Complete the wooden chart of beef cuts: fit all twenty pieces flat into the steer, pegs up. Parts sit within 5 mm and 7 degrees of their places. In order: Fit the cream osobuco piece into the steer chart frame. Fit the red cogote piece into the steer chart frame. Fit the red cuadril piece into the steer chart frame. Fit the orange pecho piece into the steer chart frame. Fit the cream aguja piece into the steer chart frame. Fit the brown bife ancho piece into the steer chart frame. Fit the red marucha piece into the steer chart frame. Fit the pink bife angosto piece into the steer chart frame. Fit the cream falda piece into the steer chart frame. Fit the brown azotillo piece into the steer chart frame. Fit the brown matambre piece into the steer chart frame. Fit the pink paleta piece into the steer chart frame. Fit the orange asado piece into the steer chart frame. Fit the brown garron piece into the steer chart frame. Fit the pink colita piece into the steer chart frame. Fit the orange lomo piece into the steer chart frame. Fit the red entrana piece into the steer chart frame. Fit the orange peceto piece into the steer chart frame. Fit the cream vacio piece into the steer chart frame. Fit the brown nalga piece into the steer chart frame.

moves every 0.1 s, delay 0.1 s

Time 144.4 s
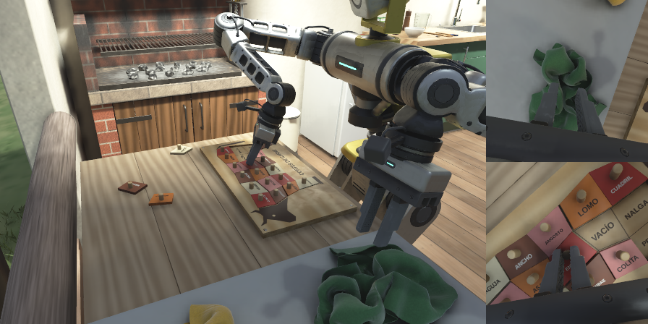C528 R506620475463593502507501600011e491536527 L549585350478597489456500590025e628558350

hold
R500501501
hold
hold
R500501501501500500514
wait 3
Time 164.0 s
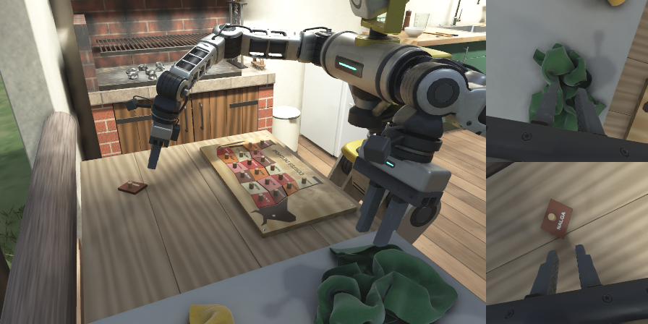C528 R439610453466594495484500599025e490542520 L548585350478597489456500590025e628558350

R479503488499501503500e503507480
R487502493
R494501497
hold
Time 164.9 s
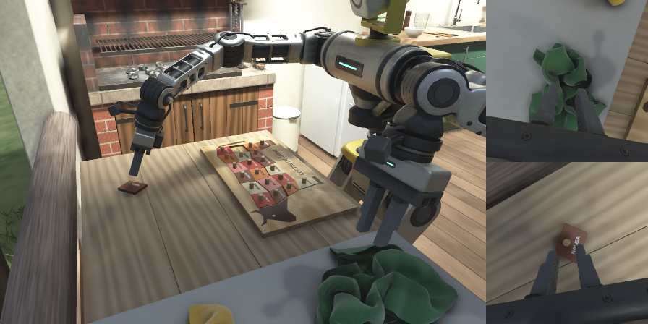C528 R430613448464593494485500599025e491546509 L549585350478597489456500590025e628558350

R492520498
R494516498
R496511499
R497506500
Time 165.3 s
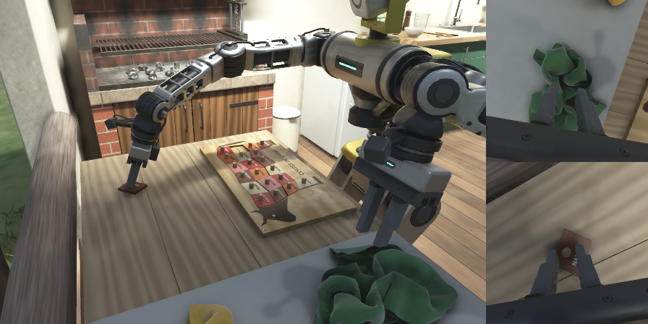C528 R427621447464593494485500599025e492552505 L548585350478597489456500590025e628558350

R499502500500500501500
hold
R500499500500500500483
hold
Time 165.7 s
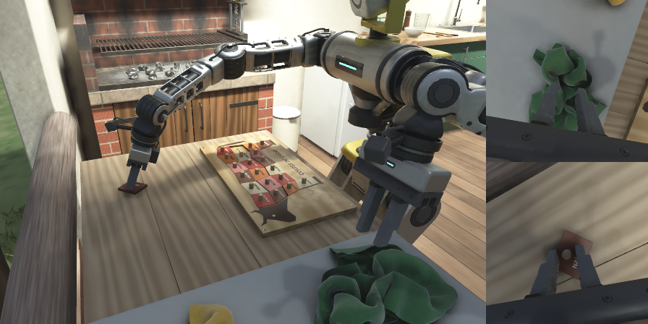C528 R427622447463593494485500599024e492553504 L549585350478597489456500590025e628558350

R500500500
hold
R500500500500500500497
R500500500500500500497
R500500500500500500497
R500500500500500500497
R500500500500500500497
R500498500500500500497
R502489501500500500497
R504479504500501500500
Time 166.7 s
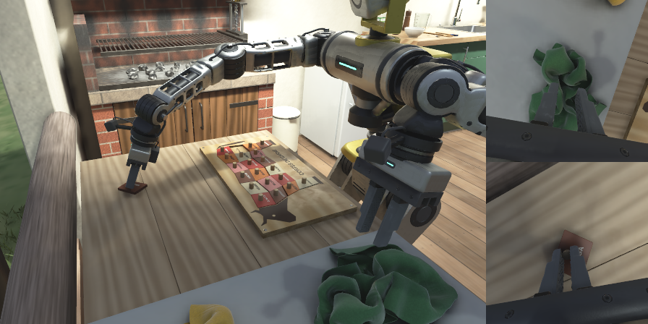C528 R427622447463593494485500599011e492553504 L548585350478597489456500590025e628558350

R513471511501504500500
R523468518501508499500
R533478526502511499500
R540491532502513498500
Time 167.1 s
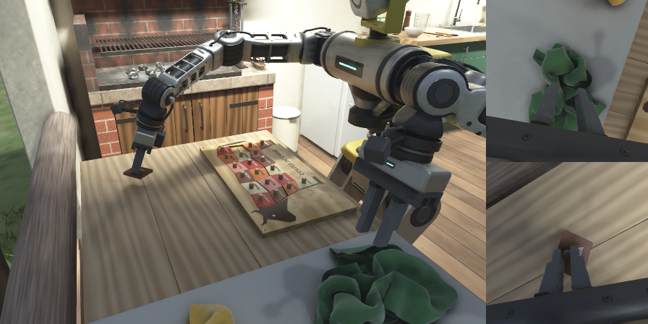C528 R433610451463593497491499600011e490544513 L548585350478597489456500590025e628558350

R543498535502515498500
R544500535502515498500
R545501535502515498500
R545501535502515498500e505489527
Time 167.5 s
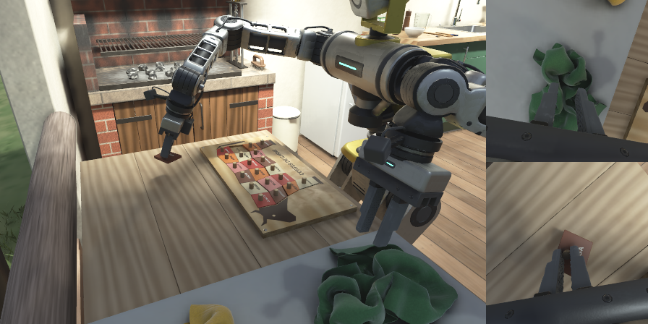C528 R451608466465593507511497599011e490537528 L548585350478597489456500590025e628558350

R544501535502515498497
R544501535502515497497
R544501535502515497497
R545501535502514497497
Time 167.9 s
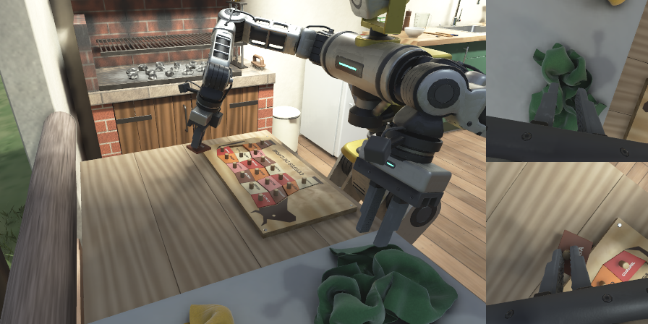C528 R470608481470594516533494594011e493533540 L549585350478597489456500590025e628558350

R545501535502514498497e508496523
R543503534501514498497
R536510528501513498497
R527517521501510498497
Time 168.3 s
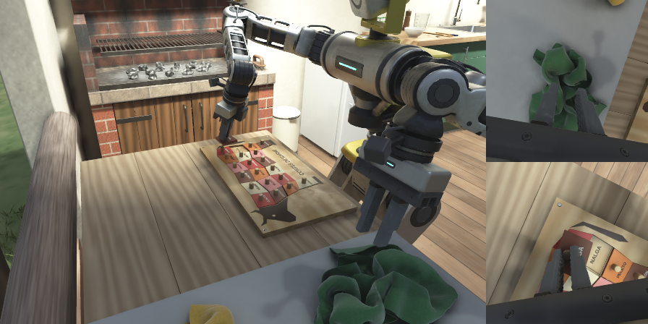C528 R489608495476594523551492586011e496533551 L549585350478597489456500590025e628558350

R515520512501505498497
R505518504501502499497
R501510500500500499497
R500503500500500499497
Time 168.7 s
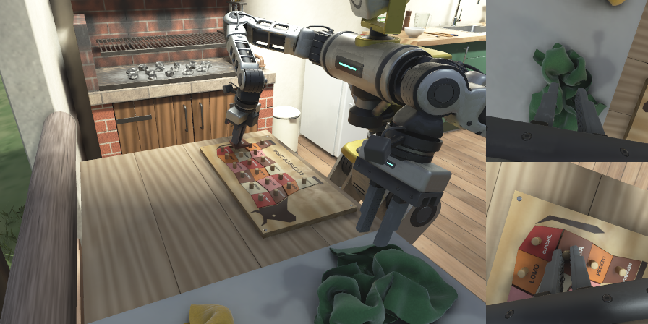C528 R496616501480594526559490580011e496537553 L549585350478597489456500590025e628558350

R500500500500500500497
R500500500500500500497
hold
R500501500
R499503500
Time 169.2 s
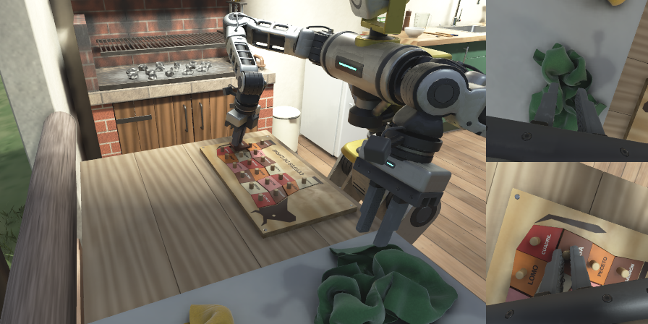C528 R497616501481595526559490580011e496538553 L548585350478597489456500590025e628558350

R499504499500500500497
R498503499500500500497
R498503499500500500497
R498502500500500500497
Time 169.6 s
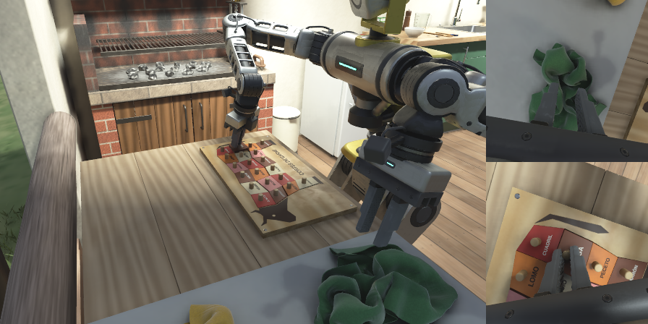C528 R496618501481595526559490580011e496538553 L549585350478597489456500590025e628558350

R499502500500500500497
R500503500500500501500
R500503500498500505500
R501502500497500508500
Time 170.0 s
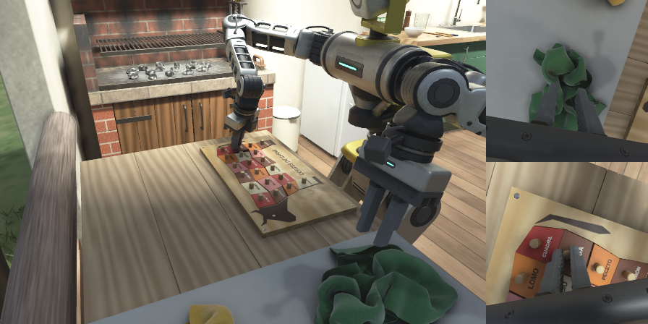C528 R496619501479594526559491580011e496539552 L549585350478597489456500590025e628558350

R501502501497500508500
R500502502498500505500e501500502
R500501501499500503500
hold
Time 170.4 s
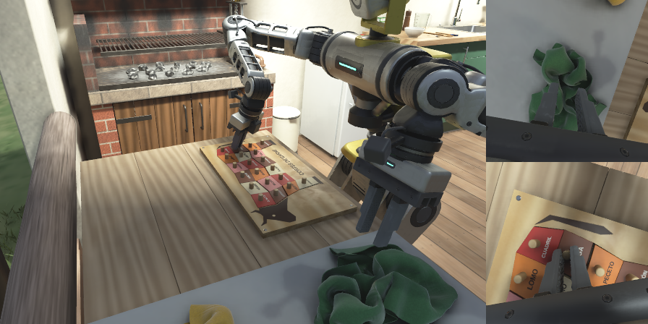C528 R496620502470593522559500581011e496540553 L549585350478597489456500590025e628558350

hold
hold
R500500500500500500514
hold
hold
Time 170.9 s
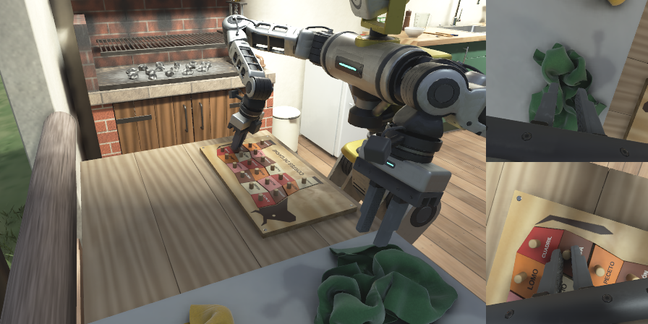C528 R496620501469593522559500581025e496540553 L549585350478597489456500590025e628558350

hold
R500495501
R500485502
R498474505
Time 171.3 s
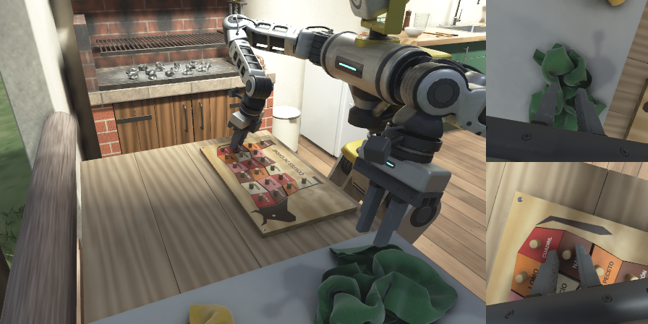C528 R496618502469593522559500581025e496539553 L548585350478597489456500590025e628558350

R496464510e514480520
R491466520e521483531
R485478533
R483490543
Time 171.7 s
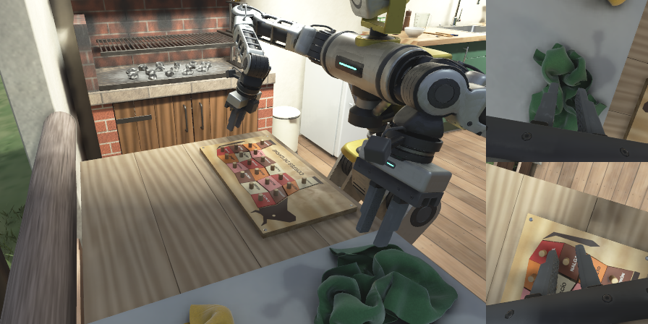C528 R493604508469593522559501581025e502533563 L549585350478597489456500590025e628558350

R484497548
R487491546
R490478542
R493469538
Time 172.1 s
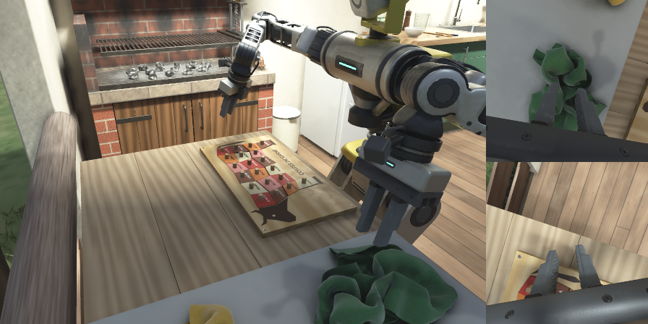C528 R487600528469593521559501581025e520539583 L548585350478597489456500590025e628558350

R496468538
R497472538
R498480535
R500488529
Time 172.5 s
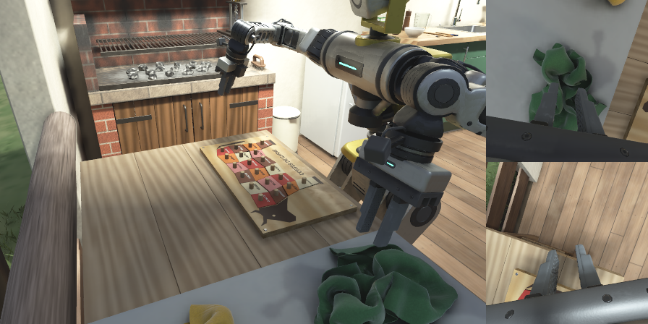C528 R485587545469593521559501581025e537548593 L549585350478597489456500590025e628558350

R500494522
R500497514
hold
R499500501
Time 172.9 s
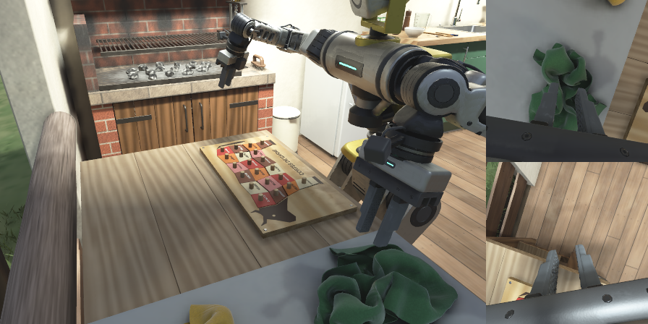C528 R485585553469593522559501581025e545553596 L549585350478597489456500590025e628558350

hold
R500500500
hold
hold
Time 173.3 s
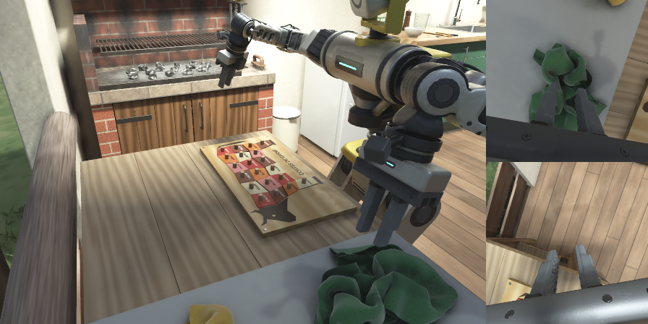C528 R485585553469593522559501581025e545553596 L548585350478597489456500590025e628558350

hold
hold
hold
hold
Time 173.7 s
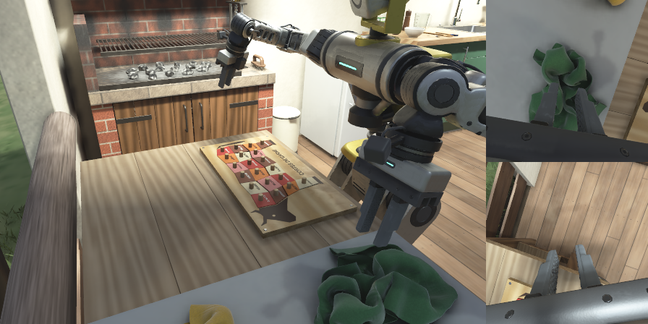C528 R485585553469593522559501581025e545553596 L548585350478597489456500590025e628558350

hold
hold
hold
hold
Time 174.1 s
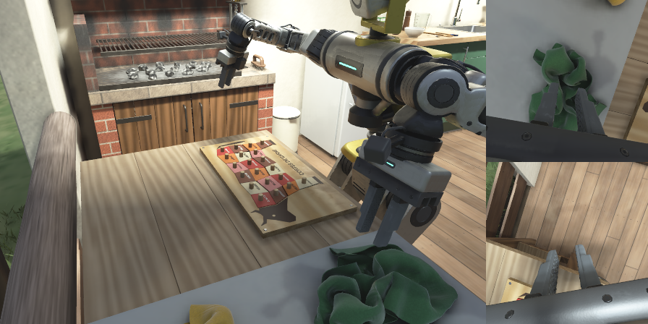C528 R485585553469593522559501581025e545553596 L548585350478597489456500590025e628558350

done
